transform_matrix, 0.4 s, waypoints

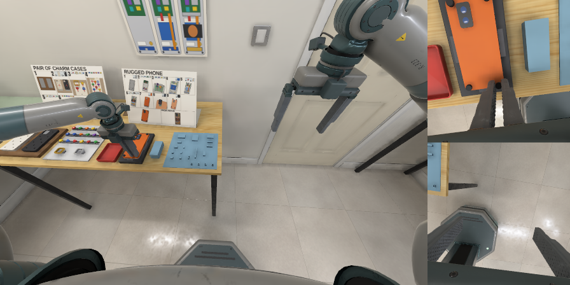R 467 -234 1088, 0 0 -100, 0 -100 0, 128. L 513 392 854, 0 0 -100, 1 -100 0, 11. Base. Camera 133 5 1381, 66 3 -75, 5 -100 0
right matrix: 1.000 0.000 -0.002 0.467 0.000 -1.000 0.002 -0.234 -0.002 -0.002 -1.000 1.088; gripper: 0.128
left matrix: 1.000 0.006 0.002 0.513 0.006 -1.000 0.004 0.392 0.002 -0.004 -1.000 0.854; gripper: 0.011
base: 0.000 0.000 0.000

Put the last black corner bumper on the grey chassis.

right matrix: 1.000 0.000 -0.001 0.467 0.000 -1.000 0.002 -0.234 -0.001 -0.002 -1.000 1.088
left matrix: 1.000 0.007 0.002 0.513 0.007 -1.000 0.005 0.391 0.002 -0.005 -1.000 0.849; gripper: 0.009
